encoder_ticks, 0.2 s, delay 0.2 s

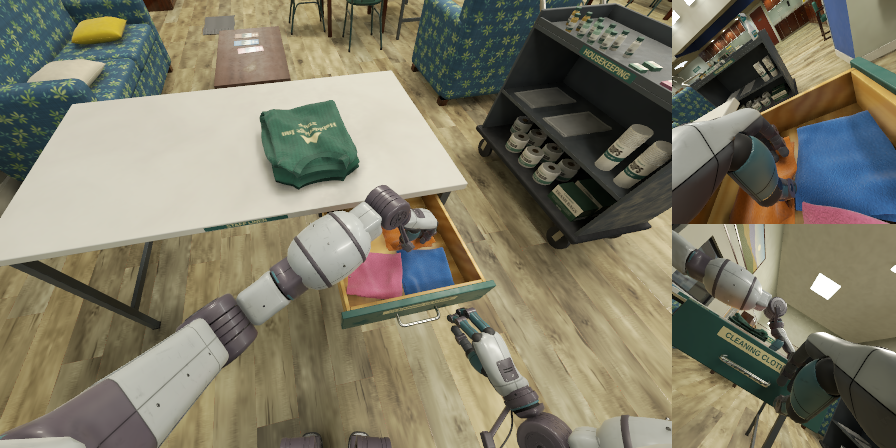R joints 14 74 -68 117 -98 -64 141, 369 -309 717, 72 23 -65, 63 18 76, 16, tips 21 40 153, 30 76 154, 6 76 155. L joints 53 6 -54 89 33 -63 -9, 620 -241 717, 2 -4 -100, -45 89 -5, 40, tips 21 -28 153, 30 -88 154, 5 -89 154. Torso joints 474. Base. Head 0 55. Camera 191 0 1425, 57 0 -82, 0 -100 0
2206,2894,1271,3375,935,1319,3657,16,21,40,153,30,76,154,6,76,155,2655,2113,1434,3061,2426,1334,1950,40,21,-28,153,30,-88,154,5,-89,154,474,0,0,2048,2048,2674

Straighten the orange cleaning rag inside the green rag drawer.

2206,2894,1271,3375,935,1319,3657,16,21,40,153,30,76,154,6,76,155,2655,2113,1435,3053,2428,1341,1944,40,21,-28,153,30,-88,154,6,-89,154,474,0,0,2048,2048,2673
